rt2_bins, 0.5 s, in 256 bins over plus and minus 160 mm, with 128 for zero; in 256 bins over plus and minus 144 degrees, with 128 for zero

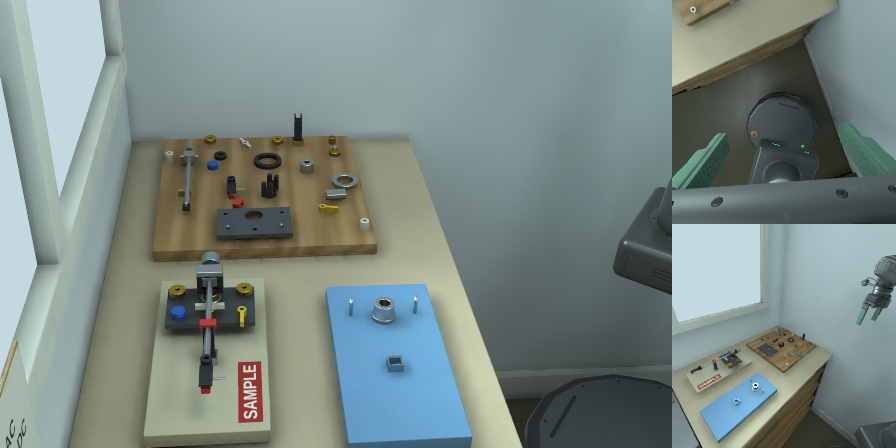R 422 94 439, 5 2 -100, 36 -93 0, 110. Base. Camera -77 1534 888, 44 -71 -55, -83 -55 4

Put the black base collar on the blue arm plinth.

0 129 128 128 128 128 128 0 226 138 135
